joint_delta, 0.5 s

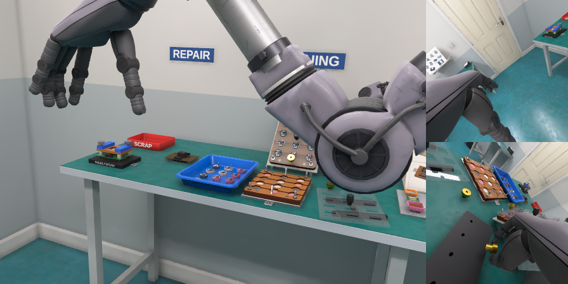R joints -21 63 71 101 -36 -71, 315 -669 55, 2 -19 -98, 89 45 -7, 9, tips 14 30 124, 22 63 125, 5 45 63, -12 42 56, -28 40 51. L joints 34 -2 107 -2 -103 -1, 579 258 347, 0 0 -100, -100 0 0, 96, tips 15 12 123, 26 -105 124, 5 -106 125, -16 -106 122, -40 -102 103. Torso joints 552. Base. Camera 254 633 421, 38 -89 -25, -91 -41 4

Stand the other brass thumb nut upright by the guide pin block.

R403472647014591902491t503514496i499486495m500500500r500500500l500499500 B500500500
